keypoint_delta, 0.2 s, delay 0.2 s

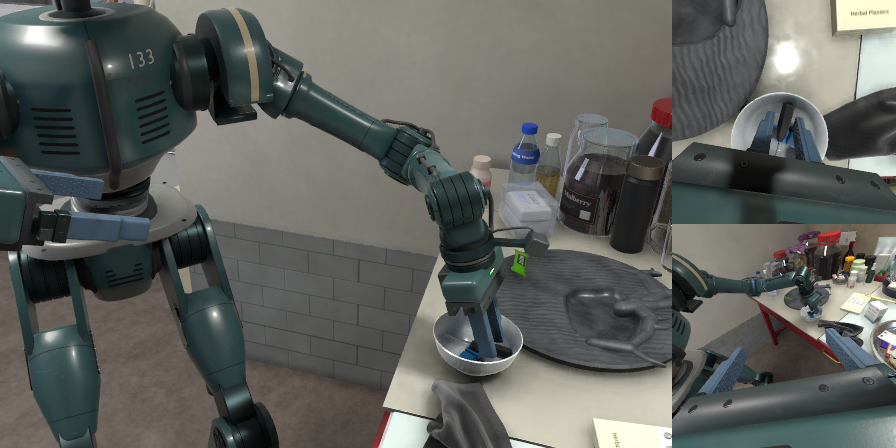R -219 283 552, 74 39 55, 61 -4 -79, 110. L 209 553 682, 29 94 -16, -48 0 -88, 27. Camera 1376, 0 48 88, 100 0 0

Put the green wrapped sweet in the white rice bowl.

R500500500 L500492500499501500499501500
